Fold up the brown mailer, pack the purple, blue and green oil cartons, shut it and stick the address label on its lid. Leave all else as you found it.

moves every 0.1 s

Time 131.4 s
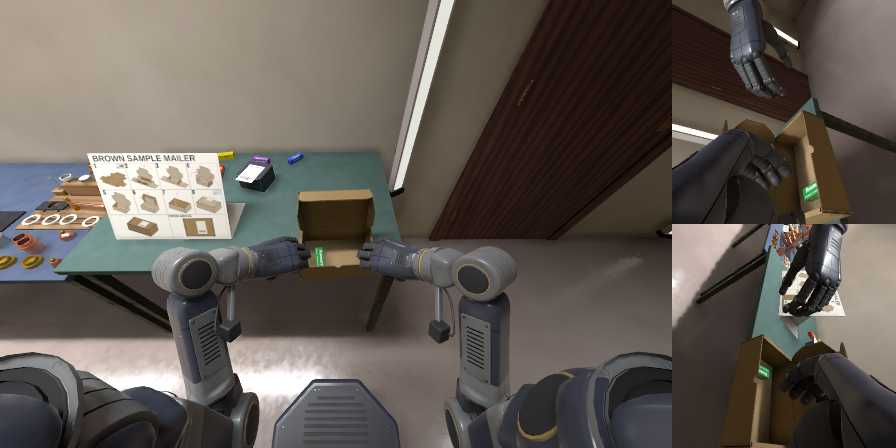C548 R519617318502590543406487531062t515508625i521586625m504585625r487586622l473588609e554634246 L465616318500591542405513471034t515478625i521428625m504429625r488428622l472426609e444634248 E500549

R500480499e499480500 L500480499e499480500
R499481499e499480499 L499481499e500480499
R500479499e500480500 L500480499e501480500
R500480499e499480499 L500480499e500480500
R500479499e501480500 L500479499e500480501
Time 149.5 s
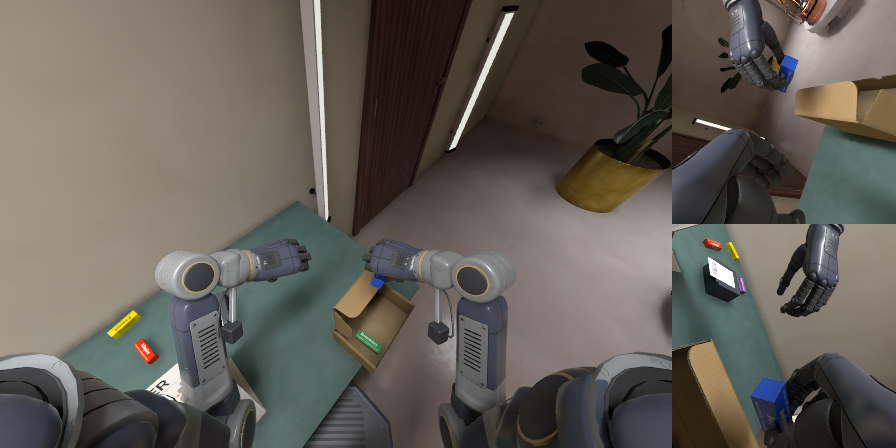C548 R519619318501590543406486531022t516527625i521564625m504562625r487557622l473559609e551633243 L465618318500591542405513471034t515478625i521428625m504429625r488428622l472426609e442633245 E500549

B500487446
B500488452
B501490458
B501492465
B500494473
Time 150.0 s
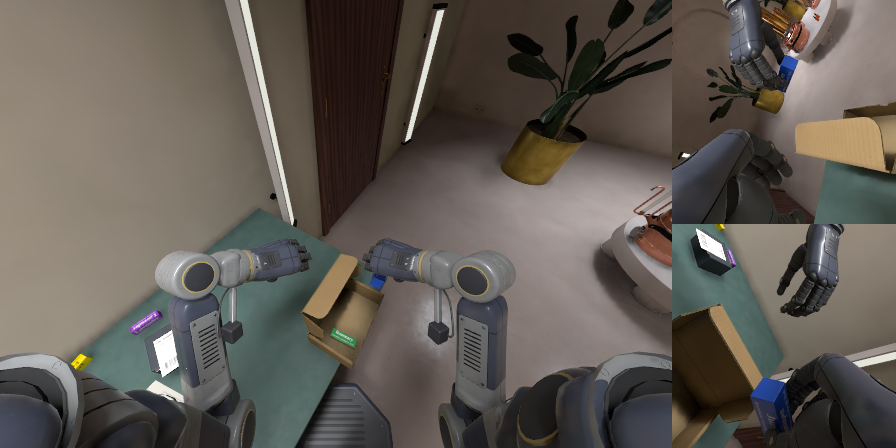C548 R519619318501590543406486531022t516527625i521564625m504562625r487557622l473559609e550633244 L465618318500591542405513471034t515478625i521428626m504429625r488428622l472426609e442633245 E500549

B500495480
B500497487
hold
hold
hold
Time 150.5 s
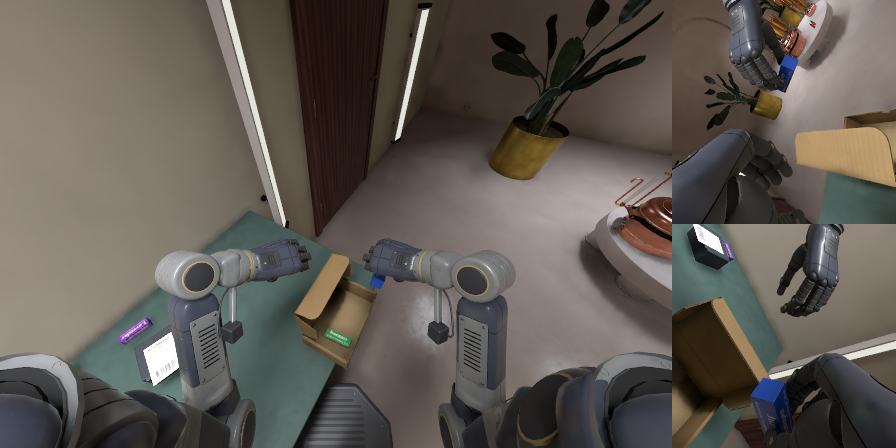C548 R519619318501590543406486531022t516527625i521564625m504562625r487557622l473559609e551633243 L465618318500591542405513471034t515478625i521428625m504429625r488428622l472426609e442633245 E500549

L480507497499492501500t500508500i500493500m500492500r500492500l500493500 B500500500
L462514496499485501500t500512500i500488500m500488500r500488500l501490500
L455517494498482501500
L454517494498481502500l500495500
L454517495498481502500l500497500
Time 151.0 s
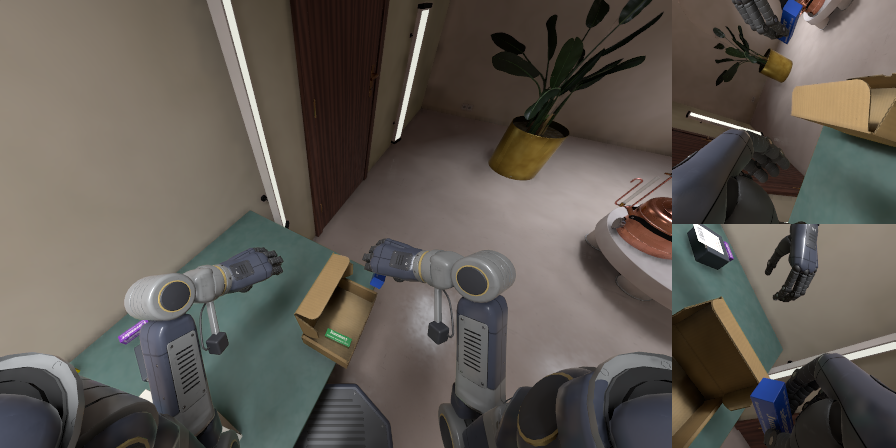C548 R520618318501590543406486531022t516527625i521564625m504562625r487557622l473559609e551633243 L447625317488592538415511448057t515489625i522417626m504417625r488417622l473416609e439633233 E500549

L455517496498482502500
L455517497498482502500
L455517496499482502500
L455516495499482502500
L455516495498481502500
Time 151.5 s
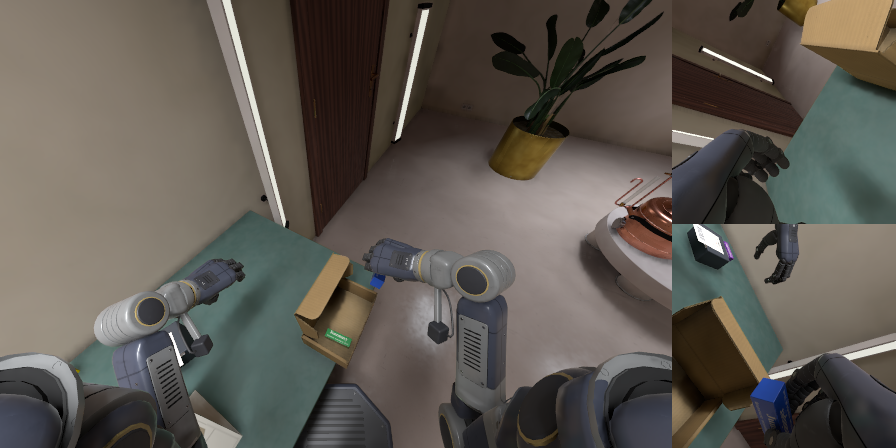C548 R519619318501590543406486531022t516527625i521564625m504562625r487557622l473559609e551633243 L419636314473592527440506420058t515490625i522416625m504417625r488417622l473414609e440631224 E500549

Rt500509498 L455517496498481502500
L454517497498482502500
L454516497498482502500
L455516496499482502500
L455516496499482503500
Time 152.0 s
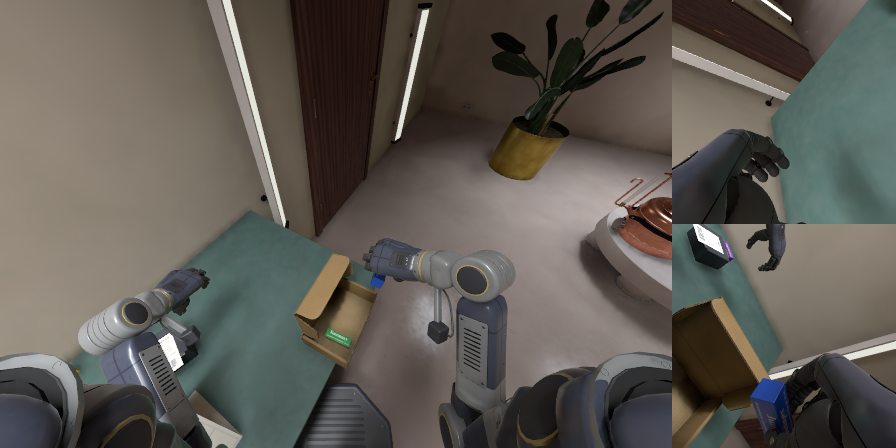C548 R520619318501590543406486531022t515527625i521564625m504562625r487557622l473559609e551633243 L394645313463592512471501404058t515490625i522416625m504417625r488417622l473414609e443632227 E500549

L454517496498482502500
L454516496498481502500
L454516497498481502500
L455517497498482502500
L455517497498482502500
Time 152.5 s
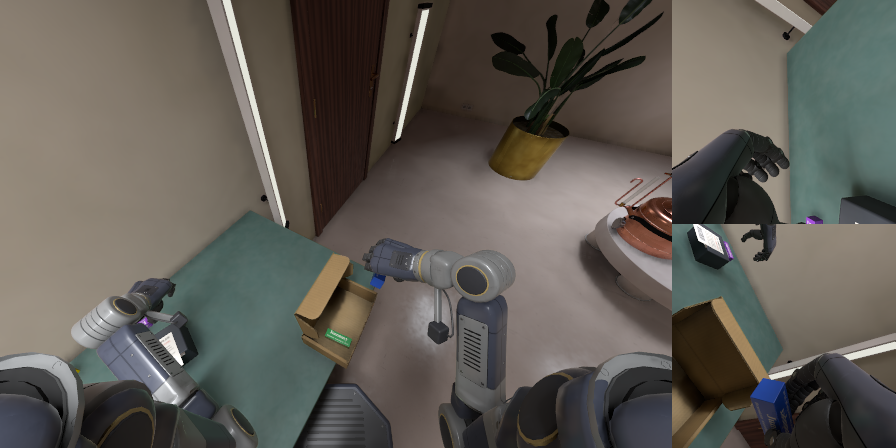C548 R520619318501590543406486531022t515527625i521564625m504562625r487557622l473559609e551633243 L368655311459591495506497400058t515490625i522416625m504417625r488417622l473414609e443633241 E500549

L454516496499482503500
L453515496499482503500
L453516496498482502500
L454516497498482502500e490491543
L454516497498482503500
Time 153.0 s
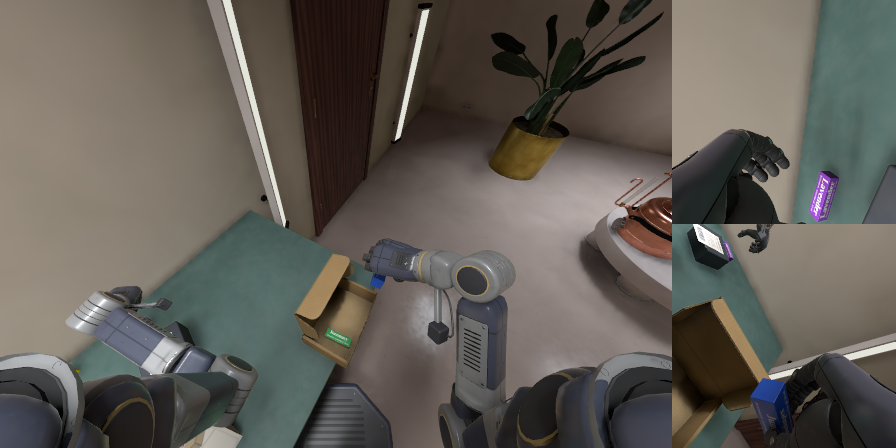C548 R520619318501590543406486531022t515527625i521564625m504562625r487557622l473559609e551633243 L343664308461589478539494408058t515490625i521416625m504417625r488417622l473414609e439631261 E500549

L454516498498482503500
L453516497498481502500
L456515497499482502500
L473508498500490502500
L491501499500497502500
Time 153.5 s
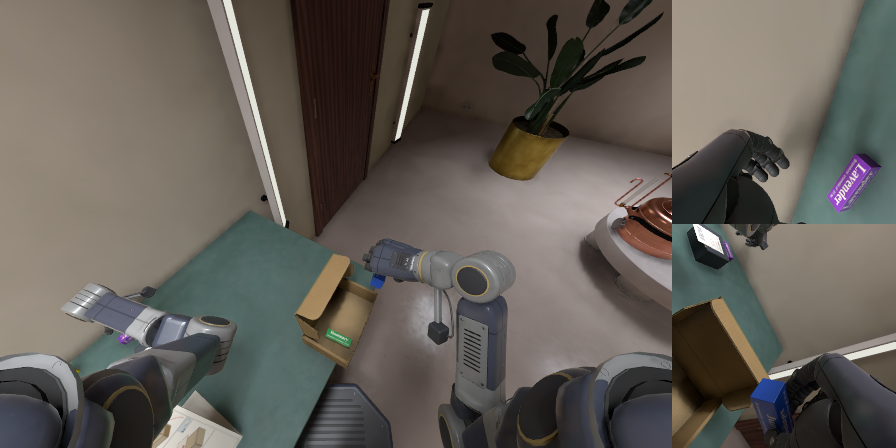C548 R520619318501590543406486531022t515527625i521564625m504562625r487557622l473559609e552633243 L323672307467588466562493422058t515490625i521416625m504417625r488416622l473414609e428623279 E500549

hold
hold
hold
hold
L501500500
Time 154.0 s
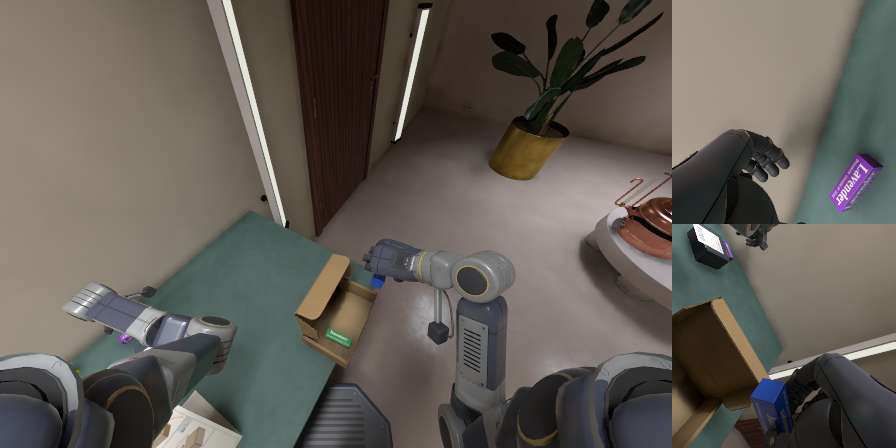C548 R520619318501590543406486531022t515527625i521564625m504562625r487557622l473559609e551633243 L323671307466587466562494422058t515490625i521416625m504417625r488416622l473414609e428623279 E500549

L502500500
hold
hold
hold
L503514499t500495500i500505500m500505500r500505500l500505500
L505530500
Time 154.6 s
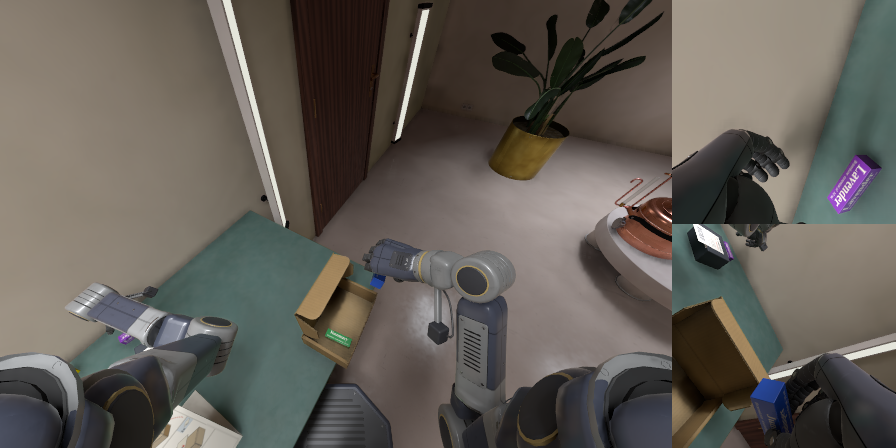C548 R520619318501590543406486531022t515527625i521564625m504562625r487557622l473559609e551633243 L324674307466587466562494422057t515489625i521417626m504418625r488417622l473415609e428624278 E500549

L505537501t500495500i500505500m500505500r500505500
L504535501t500496500i500505500m500505500r500505500l500504500
L503530500t500496500i500505500m500505500r500505500l500504500
L502524500t500496500i500505500m500505500r500505500l500504500
L501520499t500496500i500506500m500505500r500505500l500504500
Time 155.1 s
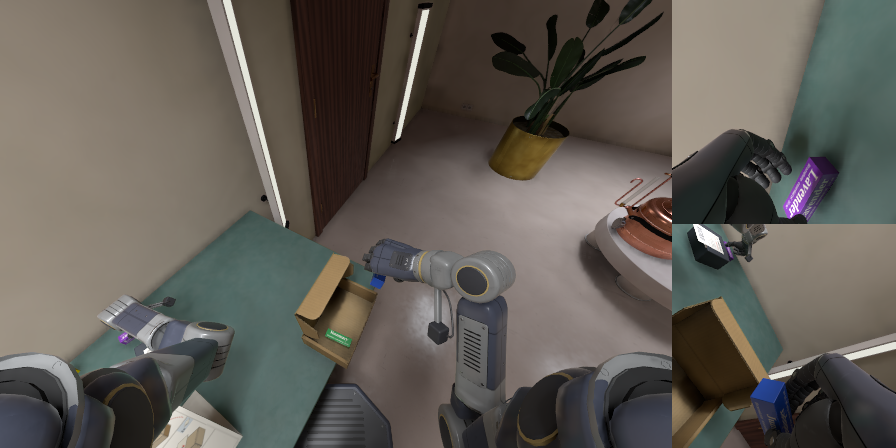C548 R520619318501590543406486531022t515527625i521564625m504562625r487557622l473559609e551633243 L325692308466587465562493422041t515482625i521426626m504426625r488426622l473423609e427624276 E500549

L501519499t500495500i500506500m500505500r500506500l500504500
L501511500t500495500i500506500m500505500r500506500l500504500
Lt500495500i500506500m500505500r500506500l500504500
L501500499t500495500i500505500m500505500r500506500l500505500
Lt499494500i500506500m500505500r500506500l500505500
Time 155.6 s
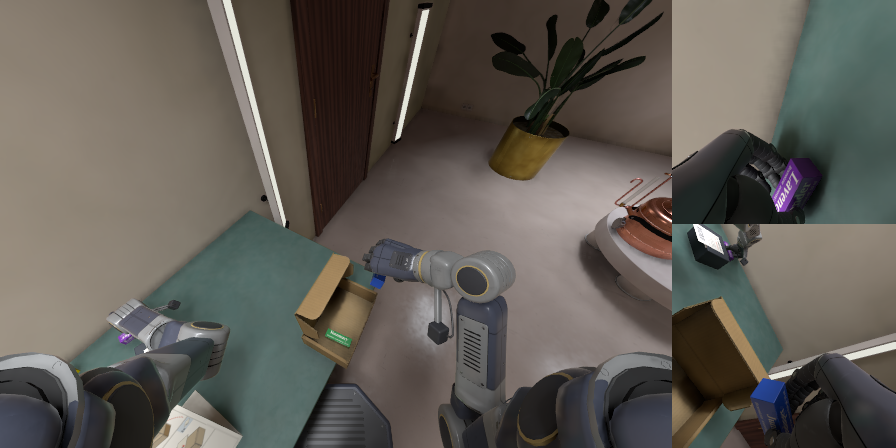C548 R520619318501590543406486531022t515527625i521564625m504562625r487557622l473559609e551633243 L325697308466587466562494422026t516476625i521434626m504434625r488435622l473429609e425624277 E500549

Lt499497500i500506500m500505500r500506500l500505500
Lt500500499i500501500m500505500r500506500l500505500
L500497498t500496499i500504499m500501500l500507500
L499478497t501490498i500505498m500500499l500507500e506500503
L498456497t501485497i500507498m500500499e511501504
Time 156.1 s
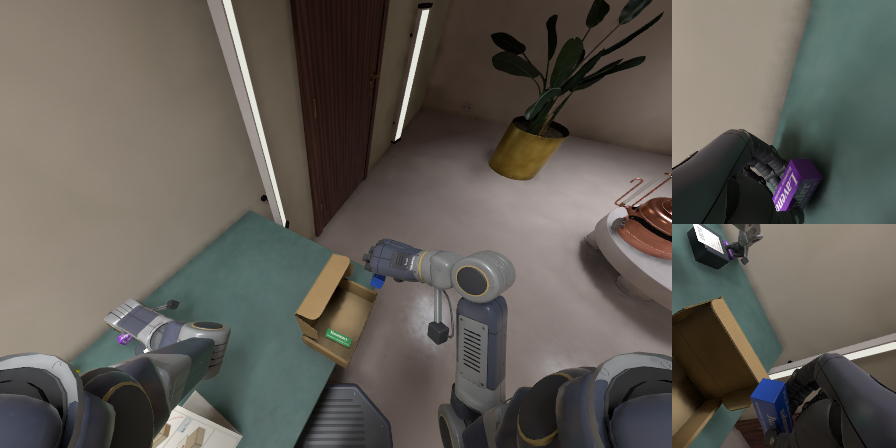C548 R520619318501590543406486531022t515527625i521564625m504562625r487557622l473559609e552633243 L325694308466587465562494422023t515475625i521437626m504438626r488442622l473439609e426624277 E500549

L498446495500501500500t501485497m500502499r500503499
L501447493500503499500i499508498m500503499
L515455495501508499500
L532465498501513499500i499509497m500504498
L543474501501517499500r500501500
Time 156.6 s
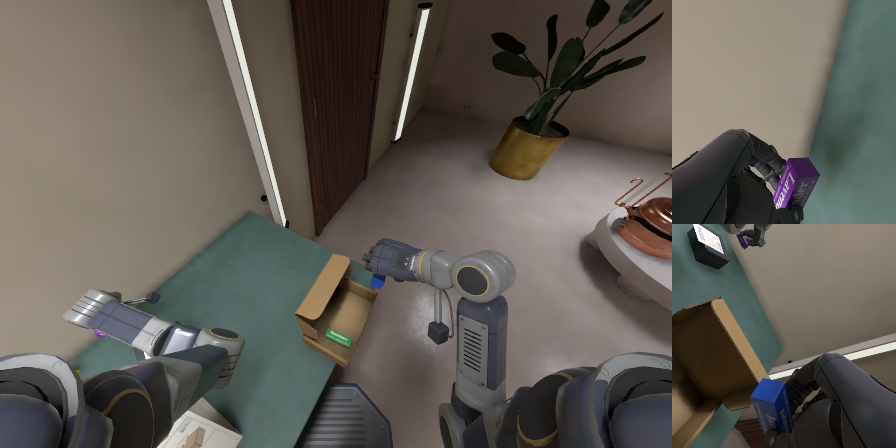C548 R520618318501590543406486531022t515527625i521564625m504562625r487557622l473559609e552633243 L331669306463588471553494415021t515473625i521436626m504437626r488443622l473441609e434627272 E500549

L548479502502518498500
L549482502502518498500
L548483503502518498500
L547484503502518498500
L547484502502518497500
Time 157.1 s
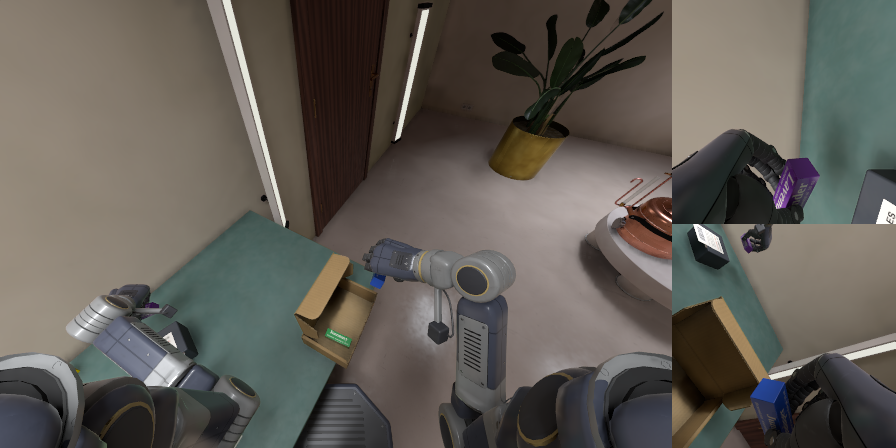C548 R520618318501590543406486531022t515527625i521564625m504562625r487557622l473559609e551633243 L356658309458590488521497402021t515473625i521436626m504437625r487444622l473441609e442633250 E500549

L548483502502519497500t500487496
L548483502502518498500
L547484502501518498500
L547484503501518498500
L547483503502518498500
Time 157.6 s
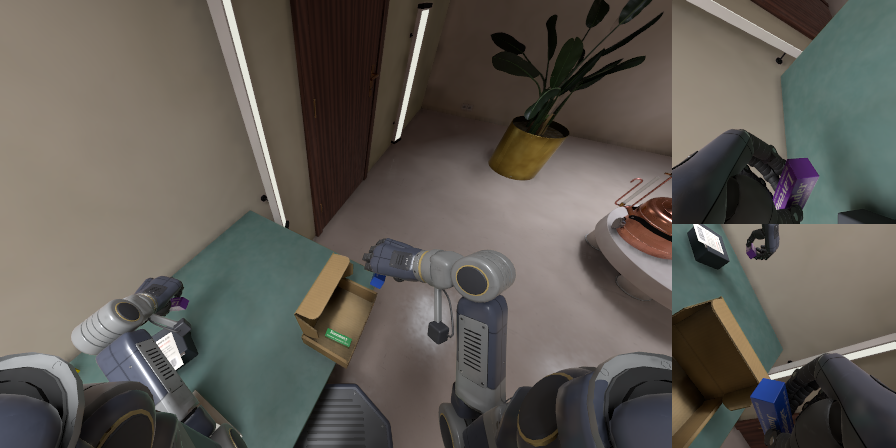C548 R520618318501590543406486531022t515527625i521564625m504562625r487557622l473559609e551633243 L382649311459591505487499401021t515473624i521436626m504437625r487444622l473441609e443633233 E500549

L546483502502518497500
L546483502502518497500
L546484503502518498500
L546484503502518498500
L546483503502518498500
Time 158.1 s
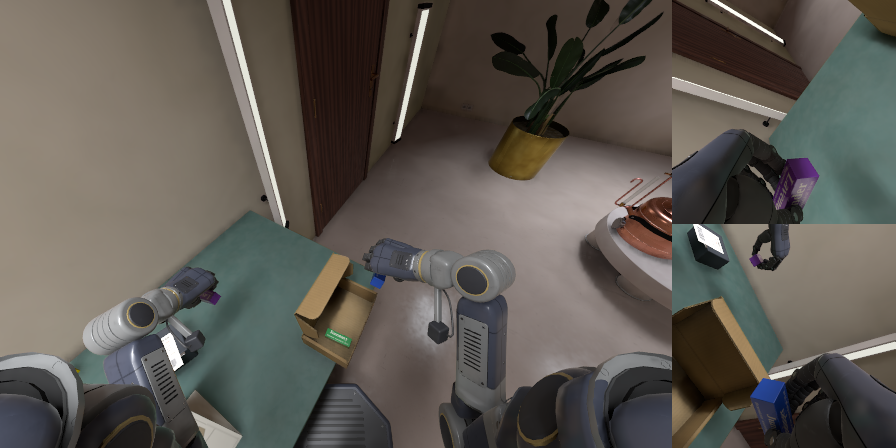C548 R520618318501590543406486531022t515527625i521564625m504562625r487557622l473559609e551633244 L407640313467592521454504411021t515473624i521436626m504437625r487444622l473441609e442631224 E500549

L546482503502518498500
L546482503502518498500
L546482503502518498500
L545483503501518498500
L545483503502518498500
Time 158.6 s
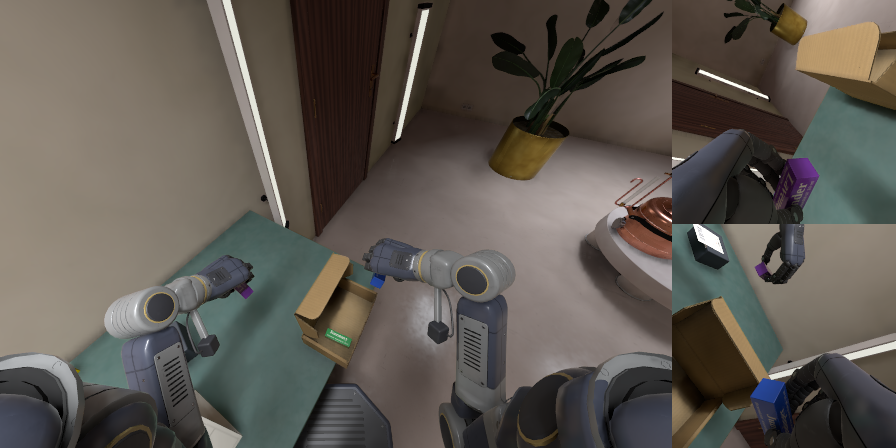C548 R520618318501590543406486531022t515527625i521564625m504562625r487557622l473559609e551633244 L430631316477592532429507429021t515473624i521436626m504437625r487444622l473441609e440632227 E500549

L546483503502519498500
L546482502502519498500
L545482503502518498500
L545483504502518498500
L542484503501517498500
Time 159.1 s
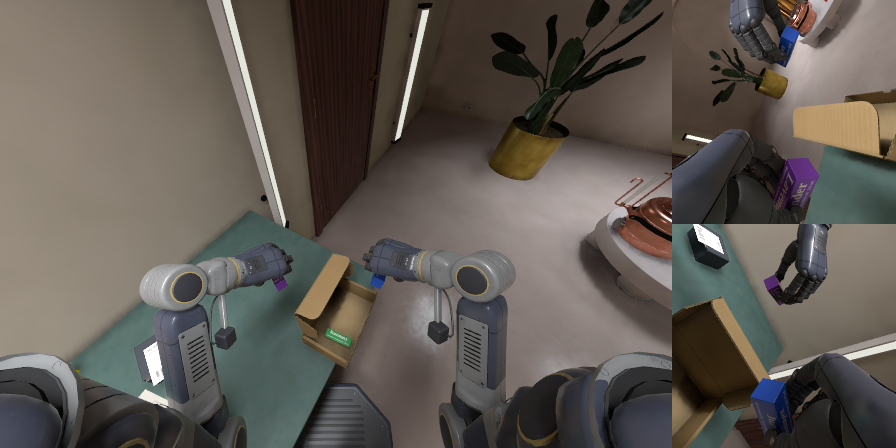C548 R520618318501590543406486531022t515527625i521564625m504562625r487557622l473559609e551633243 L458621318495591541409512461021t515473624i521436626m504437625r487444622l473441609e441634240 E500549

L526489501501510499500
L509496500
hold
L499500498500500499500
Lt499487497i500508498r500501499
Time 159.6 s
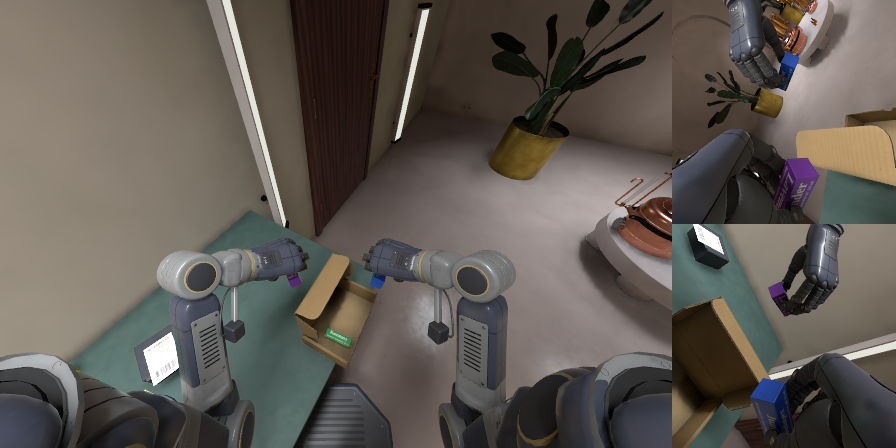C548 R519618318501590543406486531022t515527625i521564625m504562625r487557622l473559609e551633243 L465619319499591542406513470021t515473624i521436626m504437625r487444622l473441609e442633245 E500549

hold
hold
hold
L499499499
hold
L499500498
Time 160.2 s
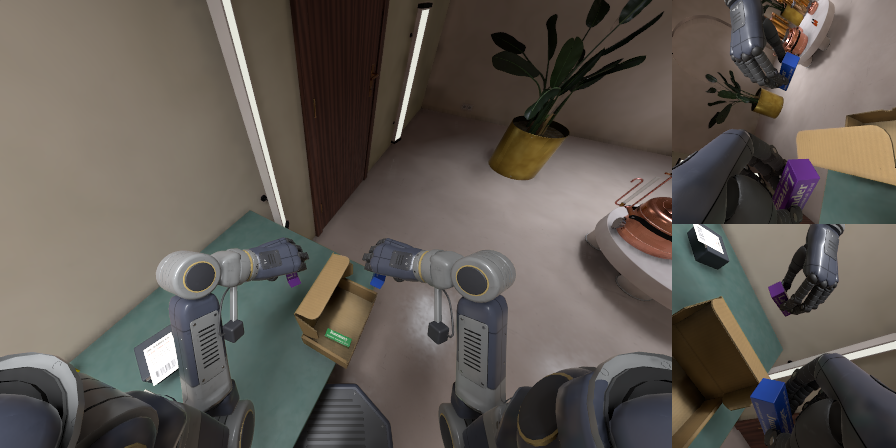C548 R519618318501590543406486531022t515527625i521564625m504562625r487557622l473559609e551633243 L465619319500591542406514470021t514473624i522437626m504437625r487443622l473441609e442633245 E500549

hold
hold
L500499499
B499498502
B498493508
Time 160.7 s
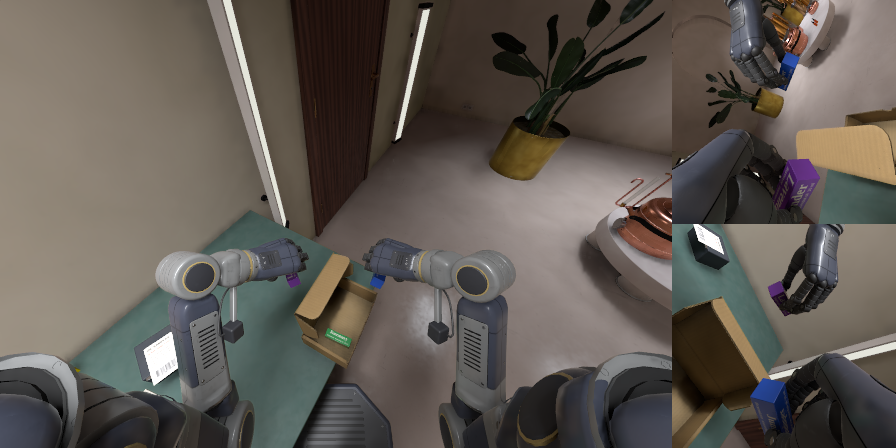C548 R520618318501590543406486531022t515527625i521564625m504562625r487557622l473559609e551633243 L465619319500591542406514470021t514473624i522437626m504437625r487443622l473441609e442633245 E500549

Lt501487497r501502499 B496485517
B493477527
B490469537
B489462545
B488456553
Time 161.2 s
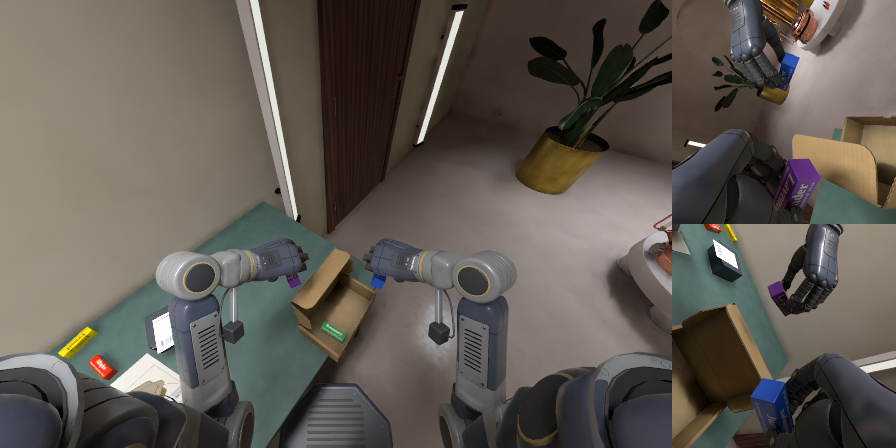C548 R520618318501590543406486531022t515527625i521564625m504562625r487557622l473559609e550633243 L465619318500591542406514470021t514473624i522437626m504438625r488443621l473441609e441633247 E500549

B486451560
B485445566
B484440570
B484437575
B483435578
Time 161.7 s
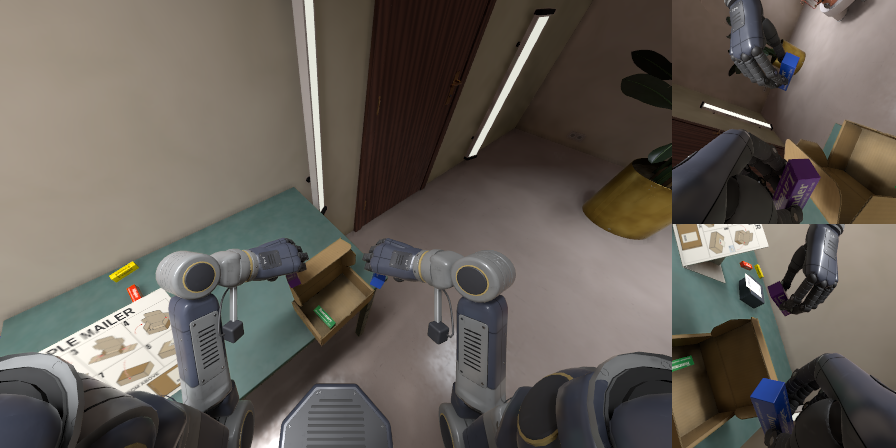C548 R520618318501590543406486531022t515527625i521564625m504562625r487557622l473559609e549633243 L465619319500591542406514470021t514473624i522437626m504438625r488443621l473441609e440633248 E500549

B483433580
B483432581
B483432581
B483433579
B483436577
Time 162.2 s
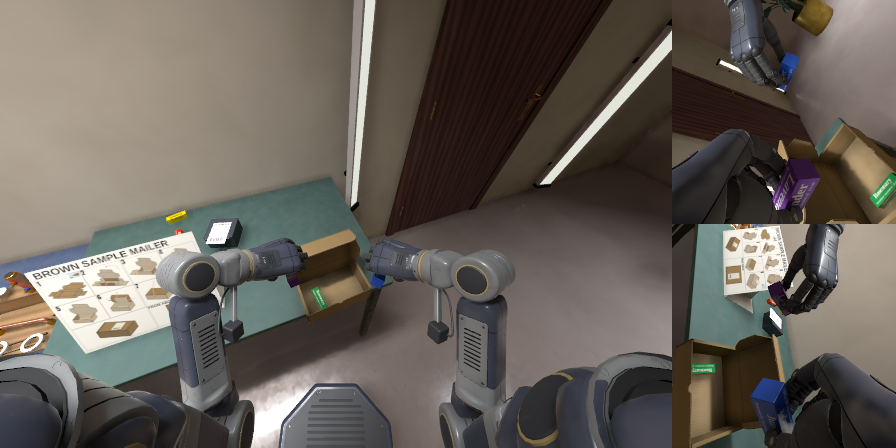C548 R519618318501590543406486531022t515527625i521564625m504562625r487557622l473559609e548633243 L465619319500591542406514470021t514473625i522437626m504438625r488443621l473441609e439633248 E500549

B484439573
B485443568
B486447563
B487453556
Lt502486497i499508498r500501500 B489460549
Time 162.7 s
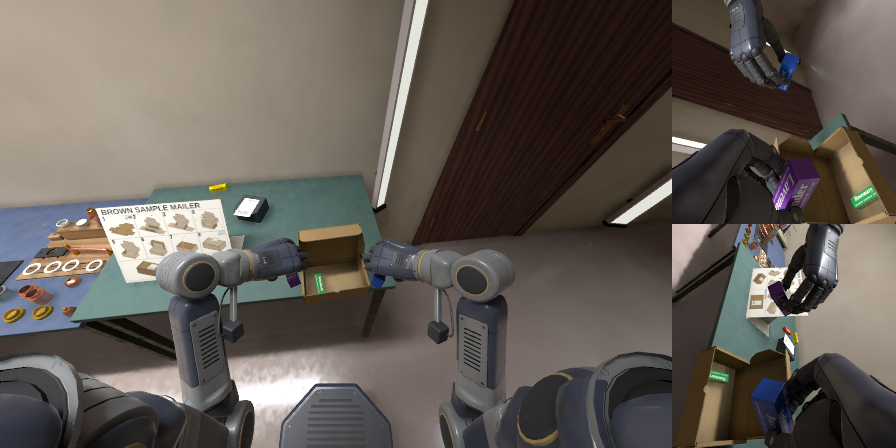C548 R519618318501590543406486531022t515527625i521564625m504562625r487557622l473559609e549633244 L465619319499591542406514470021t514473625i522437626m504438625r488443621l473441609e439633247 E500549

B490467541
Rt502510498i501494499m499497499 B492474532
B494481523
B497489513
hold
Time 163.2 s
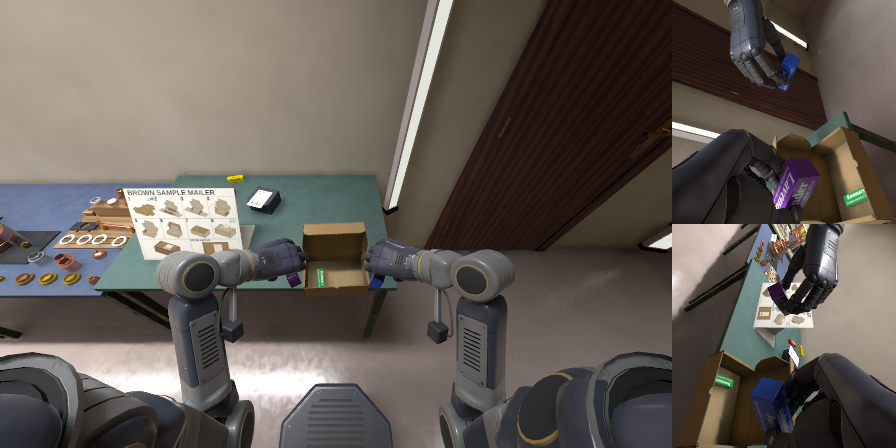C548 R519618318501590543406486531022t516527625i522564626m503563625r487557622l473559609e550633244 L465619319499591542406514470021t515473625i521436626m504437625r488443621l473441609e441633245 E500549

hold
hold
hold
hold
hold
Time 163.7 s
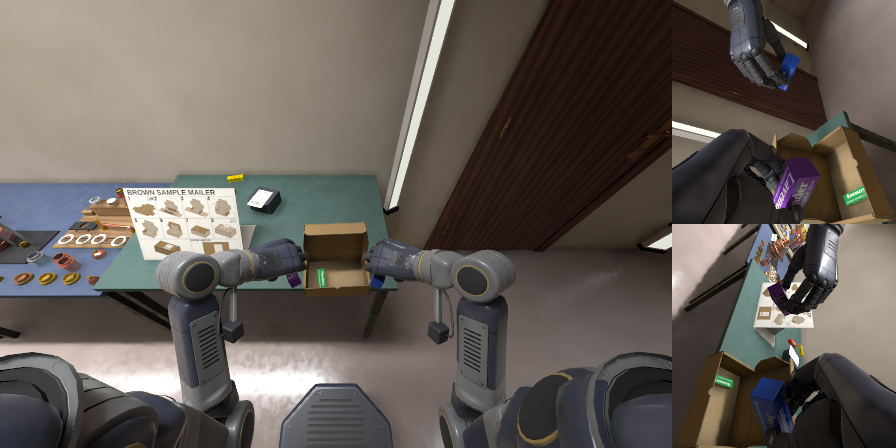C548 R520618318501590543406486531022t516527625i522564626m503563625r487557622l473559609e551633243 L465619319500591542406514470021t515473625i521436626m504437625r488443622l473441609e442633245 E500549

Lt500487497
Rt500509498i499494498
hold
hold
hold
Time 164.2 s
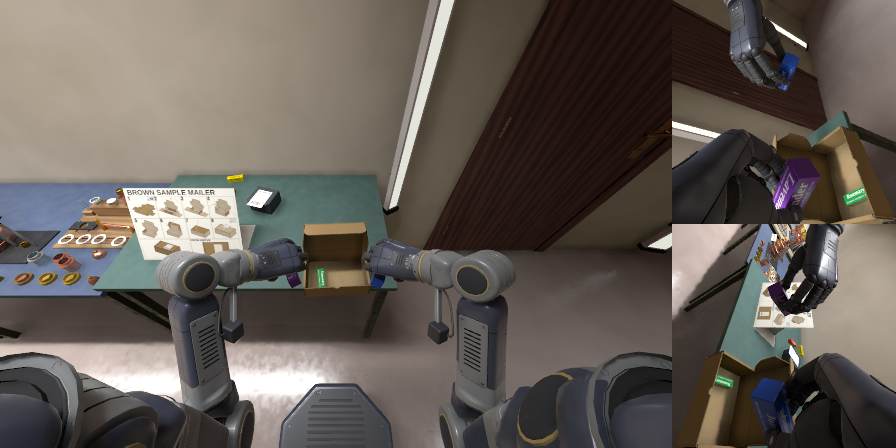C548 R520618318501590543406486531022t516527625i521564626m503563625r487557622l473559609e551633243 L465619319500591542406514470021t515473625i521436626m504437625r488443622l473441609e442633245 E500549

R500503498e500503500 L500503498e500503501
R500508499e500509500 L500508498e500509501
R500513499e501514501 L500513499e500514501
R500518499e501518500 L500518499e500518500
R500523499e498521497 L500523499e499521497
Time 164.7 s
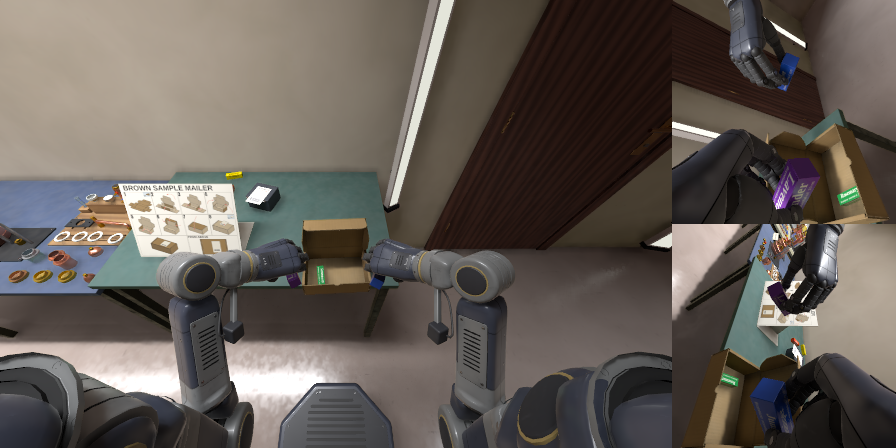C548 R519619318501590543406486531022t516527625i521564626m503563625r487557622l473559609e551633243 L465619319500591542406514470021t515473625i521436626m504437625r488443622l473441609e442633244 E500549

R500526499e494522494 L500526499e498521494
R500523498e496521496 L500523499e499521497
R500520498e500521500 L500520499e500520501
R500519499e501521502 L500519499e501521502
R500520499e501521501 L500520499e501521501
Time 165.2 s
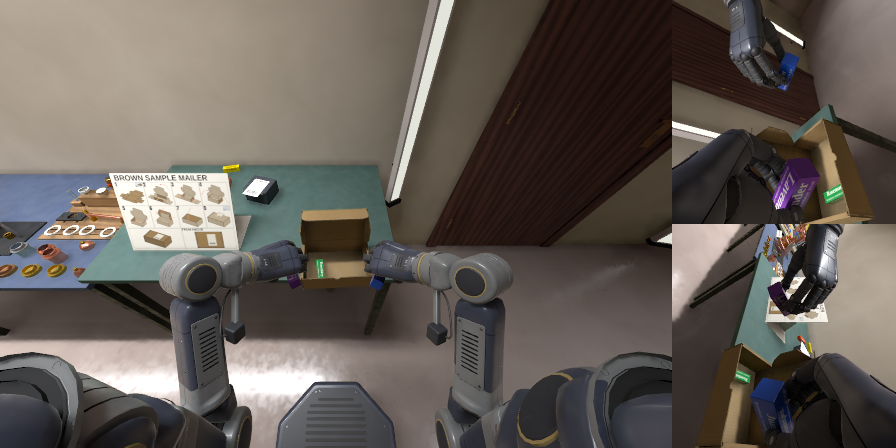C548 R519620318501590543406486531022t516527625i521564626m503563625r487557622l473559609e549632241 L465620319500591542406514470021t515473625i521436626m504437625r488443622l473441609e441632243 E500549

R500521499e501521500 L500520499e500521500
R500519499e502521501 L500519499e500521502
R500519499e501521501 L500519499e500521501
R500520499e500520500 L500520499e500520500
R500520499e500520500 L500520499e500520500
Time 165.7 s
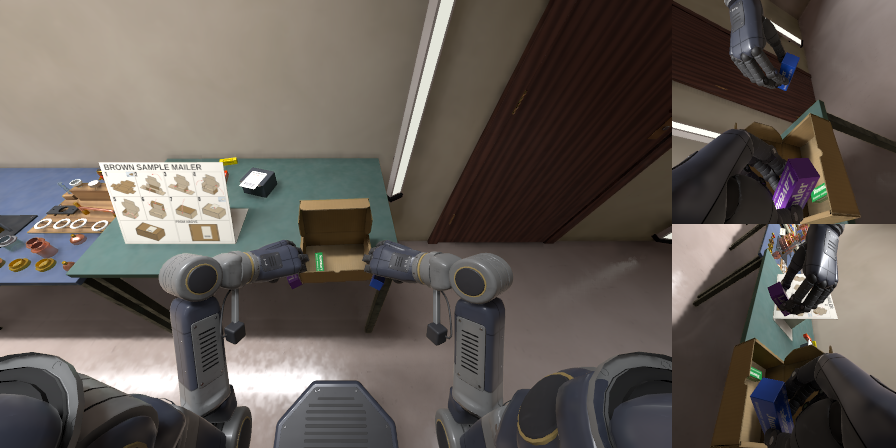C548 R520620318501590543406486531022t516527625i521564626m503563625r487557622l473559609e549632241 L465621319500591542406514470021t515473625i521436626m504437625r488443622l473441609e441632243 E500549

R500520499e500520500 L500520499e500520500
R500520499e500520500 L499519499e500520501
R500519499e501520501 L499519498e501520501
R500518499e502520502 L500518499e501520502
R500518499e502520501 L501519499e500520501
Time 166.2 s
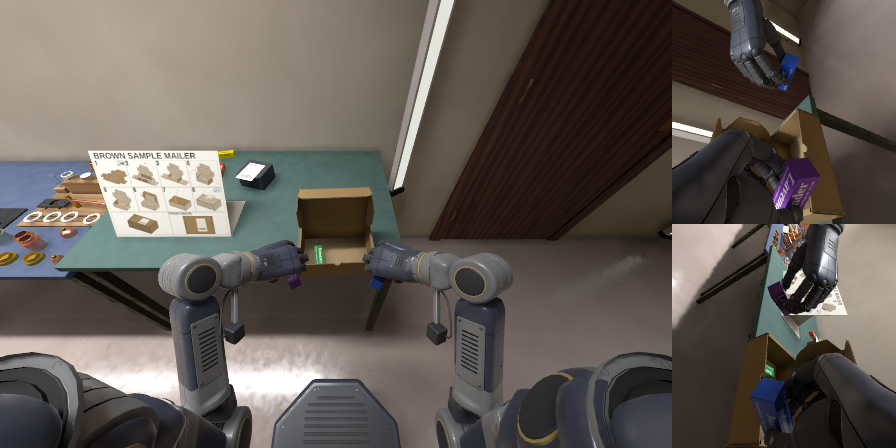C548 R520620318501590543406486531022t516527625i521564626m503563625r487557622l473559609e549633241 L465620319500591542406514470021t515473625i521436626m504437625r488443622l473441609e441633243 E500549

R500520499e500520500 L500520499e500520500
R500520499e500520500 L500520499e500520500
R500519498e501520501 L500519499e501520502
R500515499e506520506 L500515499e502520506
R500510499e509517509 L500510499e502518509
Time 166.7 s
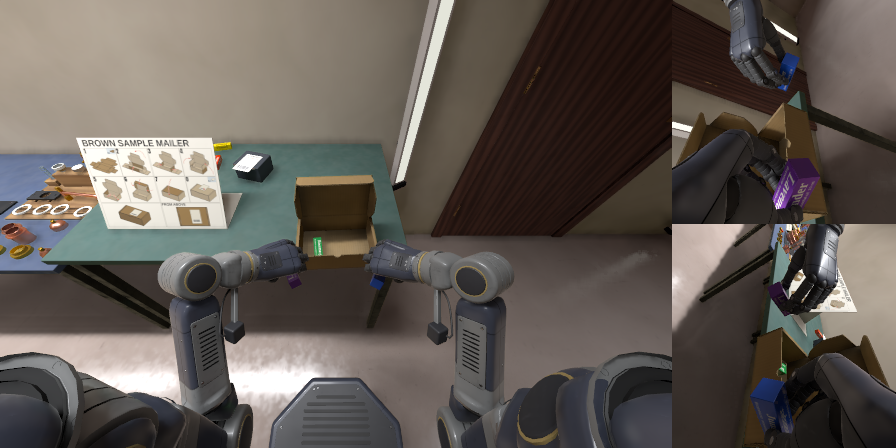C548 R520619318501590543406486531022t516527625i521564626m503563625r487557622l473559609e550632242 L465619319500591542406514470021t515473625i521436626m504437625r488443622l473441609e442632244 E500549

R500505499e505509505 L500505499e501510506
Rt499509498i499493498m501497499
hold
hold
hold
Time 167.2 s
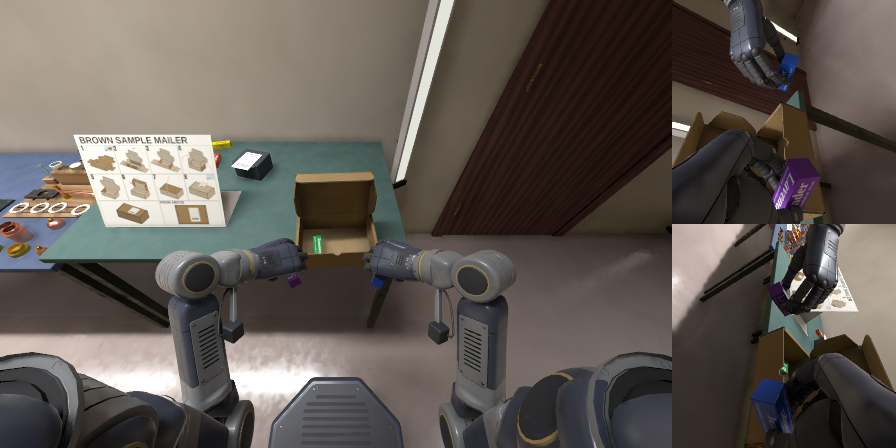C548 R520618318501590543406486531022t514527625i521564625m504563626r487557622l473559609e551633244 L465619319500591542406514470021t515473625i521436626m504437625r488443622l473441609e442633245 E500549

R499500502501499499500
R493501514504495495500
R487502527507491491500
R484502533508489489500
R484502534509488489500t501511497m500496498
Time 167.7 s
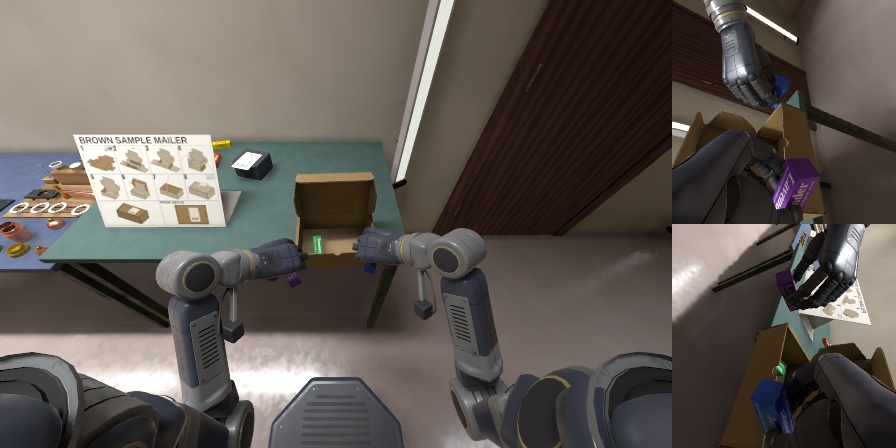C548 R514619330507585552402497517022t514527625i521564625m504563626r487557622l473559609e559631254 L465619319500591542406514470021t515473625i521436626m504437625r488443622l473441609e442633245 E500549

R484501534510488489500t502512497i500492498
R484501534510488489500t502513497
R484503535510488489500
R484507536509489489500
R487516536507491491500
